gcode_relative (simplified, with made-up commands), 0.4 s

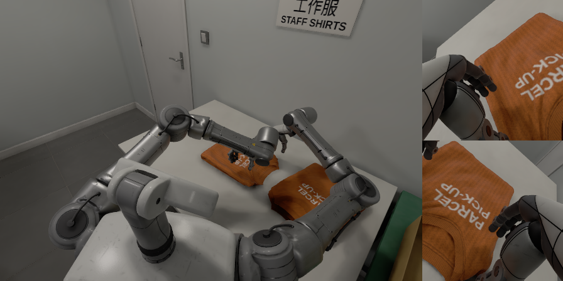R 705 -325 111, -5 -8 -100, 57 82 -9, 69, tips 12 8 134, 25 94 135, 6 94 135, -11 95 131. L 578 -172 107, -1 -2 -100, -57 -82 2, 69, tips 12 -8 134, 25 -94 135, 6 -94 135, -12 -95 131. Base. Camera -114 -145 792, 77 13 -63, 16 -99 -2

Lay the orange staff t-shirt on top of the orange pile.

T1 G91 G1 X29.1 Y31.1 Z-4.9 A3.4 B-2.2 C0.2 S69.3
T2 G91 G1 X5.4 Y4.2 Z-3.3 A1.2 B-1.2 C0.5 S69.8
